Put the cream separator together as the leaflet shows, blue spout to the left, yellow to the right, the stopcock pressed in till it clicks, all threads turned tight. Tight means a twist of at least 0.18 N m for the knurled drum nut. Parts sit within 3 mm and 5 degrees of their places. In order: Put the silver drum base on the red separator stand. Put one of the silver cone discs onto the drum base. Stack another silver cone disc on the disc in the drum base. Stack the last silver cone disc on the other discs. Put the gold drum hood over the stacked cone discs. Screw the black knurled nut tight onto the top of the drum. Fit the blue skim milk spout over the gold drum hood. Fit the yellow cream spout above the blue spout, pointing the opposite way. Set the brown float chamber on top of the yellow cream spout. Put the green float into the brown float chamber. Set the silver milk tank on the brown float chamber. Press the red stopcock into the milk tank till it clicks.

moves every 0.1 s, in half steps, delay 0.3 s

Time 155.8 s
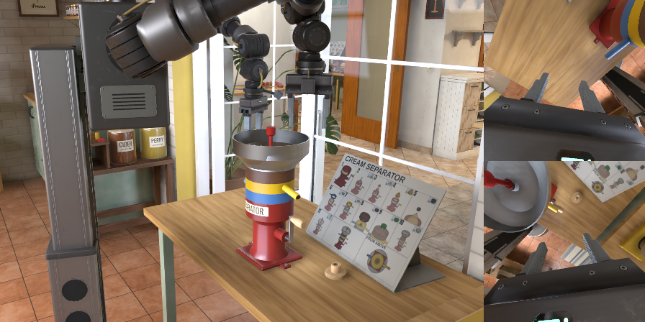C516 R544563537500600500597500477070e538472480 L514592637499600500447500415059e484494681

R498498500
hold
hold
hold
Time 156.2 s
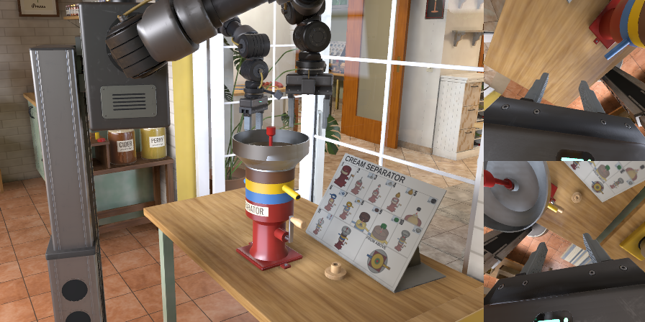C516 R544563537500600500597500477070e538472480 L514592637499600500447500415059e484494681

R500500500
hold
hold
hold
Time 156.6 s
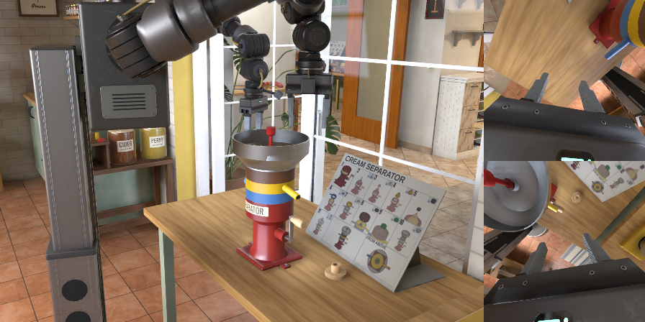C516 R544563537500600500597500477070e538472480 L514592637499600500447500415059e484494681

hold
hold
hold
hold
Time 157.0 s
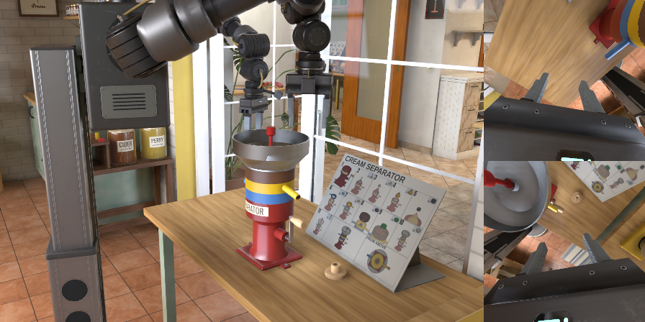C516 R544563537500600500597500477070e538472480 L514592637499600500447500415059e484494681

done
